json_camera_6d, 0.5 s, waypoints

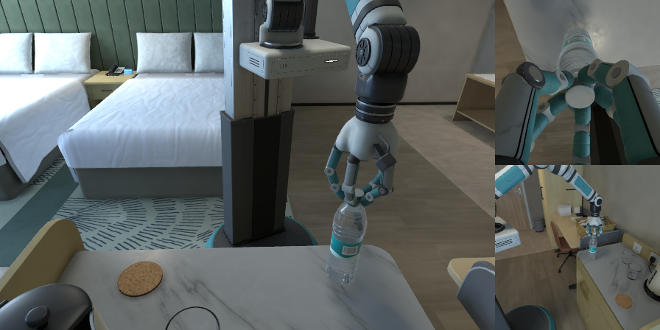R 204 53 587, -1 88 48, -51 -42 75, 27, tips 0 -20 146, 19 -12 146, 18 14 146, -7 20 145, -19 -2 145. Camera 1362, 0 -87 -48
{"arm": {"position": [0.204, 0.053, 0.587], "rotation": [-0.862, 0.238, -0.447, -0.506, -0.421, 0.753], "gripper": 0.027, "thumb": [0.000, -0.020, 0.146], "index": [0.019, -0.012, 0.146], "middle": [0.018, 0.014, 0.146], "ring": [-0.007, 0.020, 0.145], "little": [-0.019, -0.002, 0.145]}}

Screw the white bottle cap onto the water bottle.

{"arm": {"position": [0.203, 0.068, 0.597], "rotation": [-0.813, 0.278, -0.512, -0.583, -0.397, 0.709], "gripper": 0.039, "thumb": [0.000, -0.029, 0.145], "index": [0.027, -0.013, 0.146], "middle": [0.022, 0.022, 0.145], "ring": [-0.013, 0.026, 0.145], "little": [-0.027, -0.006, 0.145]}}
